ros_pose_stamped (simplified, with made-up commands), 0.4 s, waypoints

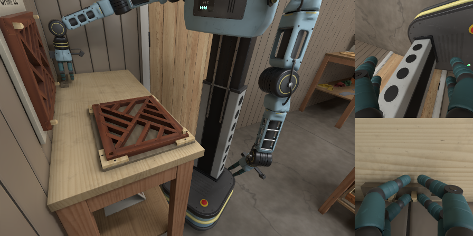R 411 -621 904, 5 -2 -100, 39 92 0, 10, tips 19 -13 131, 19 13 131, -19 13 131, -19 -13 131. L 26 232 562, -51 -32 -80, 84 -37 -39, 112, tips 19 66 131, 19 -66 131, -19 -66 131, -19 66 131. Base. Camera 766 324 1220, -70 -49 -52, -61 79 6
right_pose: {position: {x: 0.4113, y: -0.6213, z: 0.9038}, orientation: {x: 0.199, y: 0.980, z: -0.005, w: 0.025}}
right_gripper: {position: 0.0098}
right_thumb: {thumb_x: 0.0186, thumb_y: -0.0128, thumb_z: 0.1312}
right_index: {index_x: 0.0186, index_y: 0.0132, index_z: 0.1311}
right_middle: {middle_x: -0.0186, middle_y: 0.0134, middle_z: 0.1313}
right_ring: {ring_x: -0.0186, ring_y: -0.0133, ring_z: 0.1313}
left_pose: {position: {x: 0.0262, y: 0.2319, z: 0.5623}, orientation: {x: -0.765, y: -0.561, z: 0.314, w: 0.024}}
left_gripper: {position: 0.1117}
left_thumb: {thumb_x: 0.0186, thumb_y: 0.0660, thumb_z: 0.1311}
left_index: {index_x: 0.0186, index_y: -0.0661, index_z: 0.1311}
left_middle: {middle_x: -0.0186, middle_y: -0.0661, middle_z: 0.1310}
left_ring: {ring_x: -0.0186, ring_y: 0.0660, ring_z: 0.1311}
base: {forward: 0.0000, left: 0.0000, turn_left: 0.000}

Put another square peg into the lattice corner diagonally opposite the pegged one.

right_pose: {position: {x: 0.4113, y: -0.6214, z: 0.9030}, orientation: {x: 0.205, y: 0.978, z: -0.008, w: 0.027}}
right_gripper: {position: 0.0000}
right_thumb: {thumb_x: 0.0186, thumb_y: -0.0053, thumb_z: 0.1313}
right_index: {index_x: 0.0186, index_y: 0.0059, index_z: 0.1311}
right_middle: {middle_x: -0.0186, middle_y: 0.0120, middle_z: 0.1313}
right_ring: {ring_x: -0.0186, ring_y: -0.0119, ring_z: 0.1313}
left_pose: {position: {x: 0.0261, y: 0.2322, z: 0.5620}, orientation: {x: -0.764, y: -0.564, z: 0.313, w: 0.022}}
left_thumb: {thumb_x: 0.0186, thumb_y: 0.0661, thumb_z: 0.1310}
left_ring: {ring_x: -0.0186, ring_y: 0.0661, ring_z: 0.1310}
base: {forward: 0.0000, left: 0.0001, turn_left: 0.000}
